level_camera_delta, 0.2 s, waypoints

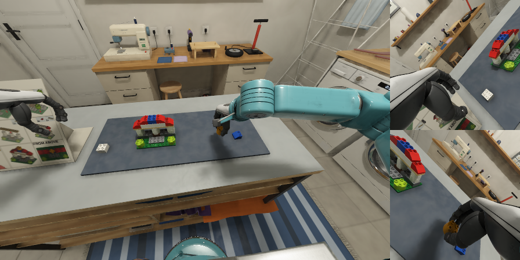R 99 358 338, 0 100 0, -19 0 98, 24, tips 16 26 124, 23 65 125, 6 64 125. L -427 274 278, 0 100 0, -5 0 -100, 42, tips 15 -19 124, 24 -75 125, 6 -75 125. Base. Head -7 47. Camera 1316, 0 73 68, 100 0 0

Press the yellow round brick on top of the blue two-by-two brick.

R446484508500501500485t501524492i498489496m500488494 L500500500500500500501t500500500i500500500m500499500 E501500
